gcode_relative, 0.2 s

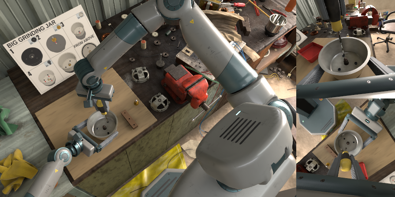R 555 48 207, -2 -1 -100, 80 60 -2, 29. L 542 74 69, 16 -85 -50, -98 -18 0, 122. Base. Camera 109 201 1080, 35 -33 -88, -68 -73 0

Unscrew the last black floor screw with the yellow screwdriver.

T1 G91 G1 X-0.7 Y-0.3 Z-0.9 A0.2 B-0.4 C25.5 S0.0
T2 G91 G1 X0.0 Y0.0 Z0.0 A0.0 B0.0 C0.0 S111.6
